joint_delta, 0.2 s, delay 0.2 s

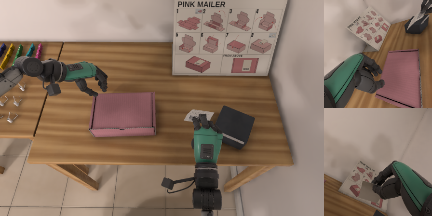R joints -12 5 5 131 -2 -13 9, 519 -248 180, 87 -3 -49, 49 -4 87, 0, tips 15 38 124, 24 49 125, 6 51 125, -10 42 56, -22 42 51. L joints 94 35 -89 69 115 -49 -27, 639 73 167, -6 -21 -98, -61 78 -14, 16, tips 15 -31 125, 21 -62 126, 4 -63 125, -12 -63 122, -27 -65 109. Torso joints 222. Base. Camera 228 -143 781, 49 0 -87, 0 -100 0

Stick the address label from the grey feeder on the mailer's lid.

R580485394439464487489500t500507498i498495498m500496498r500500500l501499500 L499500500499500500499499t500499499i500500500m500500500r500500500l500500500 B500500500
